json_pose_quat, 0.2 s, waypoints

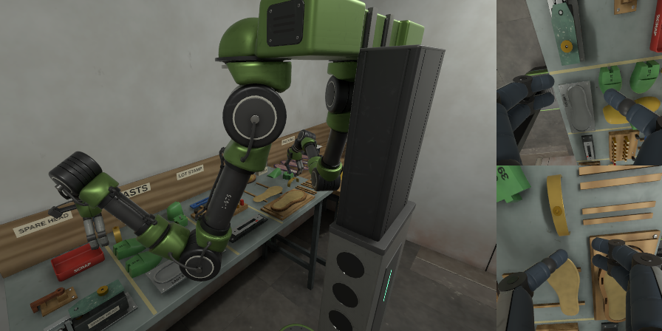R 483 -533 922, 0 0 -100, -100 1 0, 29, tips 0 -23 145, 12 23 146, -12 23 146. L 429 480 1070, 0 -1 -100, 97 -24 0, 56, tips 0 37 135, 12 -36 136, -12 -36 136. Base. Camera -261 584 1504, 66 -66 -37, -71 -70 -2
{"right": {"position": [0.483, -0.533, 0.922], "rotation": [0.001, -0.705, 0.709, 0.002], "gripper": 0.029, "thumb": [0.000, -0.023, 0.145], "index": [0.012, 0.023, 0.146], "middle": [-0.012, 0.023, 0.146]}, "left": {"position": [0.429, 0.480, 1.070], "rotation": [0.003, 0.787, 0.617, 0.000], "gripper": 0.056, "thumb": [0.000, 0.037, 0.135], "index": [0.012, -0.036, 0.136], "middle": [-0.012, -0.036, 0.136]}, "base": [0.000, 0.000, 0.000]}

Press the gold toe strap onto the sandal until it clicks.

{"right": {"position": [0.510, -0.579, 0.911], "rotation": [0.000, -0.708, 0.706, -0.001], "gripper": 0.032, "thumb": [0.000, -0.025, 0.145], "index": [0.012, 0.024, 0.147], "middle": [-0.012, 0.024, 0.147]}, "left": {"rotation": [0.000, 0.789, 0.614, 0.000], "gripper": 0.057}}
